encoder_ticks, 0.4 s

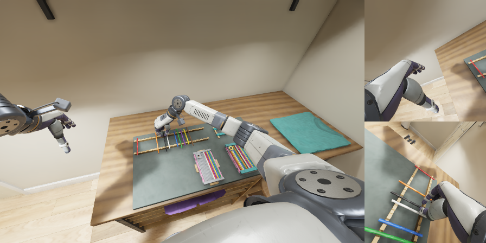R joints 49 33 -51 80 81 -69 -47, 587 -134 855, -1 0 -100, 25 97 0, 1, tips 15 35 125, 16 59 126, 6 44 74, -10 40 66, -21 39 60. L joints 89 54 -80 118 61 -82 64, 546 201 1069, 0 0 -100, -100 0 0, 96, tips 15 12 123, 21 -106 124, 4 -106 125, -13 -107 122, -28 -104 102. Torso joints 716. Base. Camera 124 -33 1429, 64 -30 -71, -42 -91 0
2603,2427,1469,2953,2970,1266,1516,1,15,35,125,16,59,126,6,44,74,-10,40,66,-21,39,60,3057,2668,1143,3391,2738,1117,2773,96,15,12,123,21,-106,124,4,-106,125,-13,-107,122,-28,-104,102,716,0,0,2048

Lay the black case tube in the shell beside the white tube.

2598,2427,1469,2952,2967,1273,1513,1,15,35,124,15,60,126,6,44,74,-10,40,66,-21,39,60,3057,2668,1143,3391,2738,1117,2773,96,15,12,123,21,-106,124,4,-106,125,-13,-107,122,-28,-104,102,716,0,0,2048
